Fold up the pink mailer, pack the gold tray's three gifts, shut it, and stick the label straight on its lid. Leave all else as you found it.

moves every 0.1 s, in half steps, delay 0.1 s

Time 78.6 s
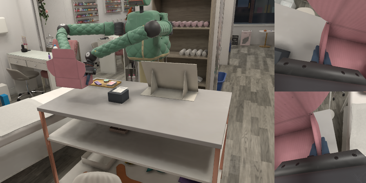C521 R342633672478584451409500541010e324546816 L393633650480585451408501540009e522539659

B494472474
B495480480
B497489488
hold
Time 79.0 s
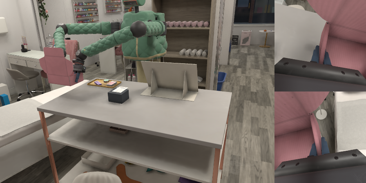C521 R326633688476584452411500546010e316546832 L375633663477585452411501545009e505539665

hold
hold
hold
hold
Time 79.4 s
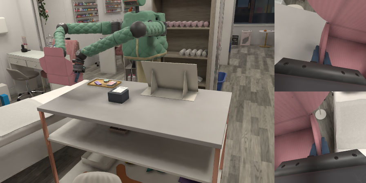C521 R327633688475584452411500546010e316546833 L376633663477585452411501545009e504539665

hold
hold
hold
hold
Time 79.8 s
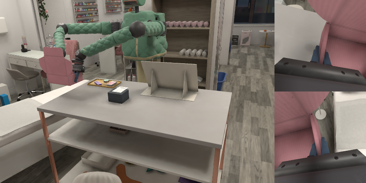C521 R326633689475584452411500546010e316546833 L375633663477585452411501545009e504539665

R526502473500496500500 L532504480500496500500
R550510446500494500500 L556510460500492500500e535516486
R564516431500492500500 L571518448502492501500e546520482
R561520432500492500500 L571520449502492501500e543518485
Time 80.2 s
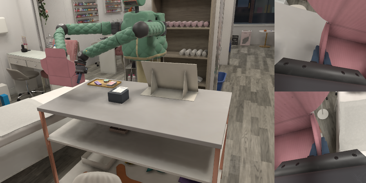C521 R334635679478584451409500542009e318548823 L385635656479585451409501541009e513540662

R559528437500494500500 L566528454500492500500e537526487
R556536443497494501500 L562534458500492500500e532532489
R555540444497494501500 L561542460500492500500e534532489
R556544443499494502500e532534413 L562544458500494500500e531534490
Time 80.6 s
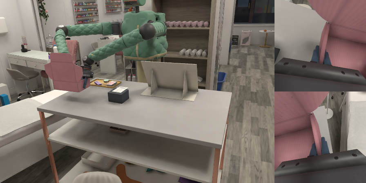C521 R346643666481584450407501537010e322552808 L397643646481585450407500536009e522543659

R555548444500494500500e538536412 L562550458501494498500e533540491
R552550447500496500500e535540421 L556552460500494500500e521540492
R548562454499496502500e537550427 L551562467500494500500
R541562460499496502500e537552431 L545562470
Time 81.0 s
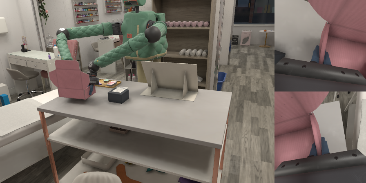C521 R356655655483584449405500532010e328558794 L409655637484585450405500531009e530549657

R526550479e528542451 L527550484500498500500
R510530494e517530473 L511532496
R501512503e512522484 L501512503
R501502503e510514487
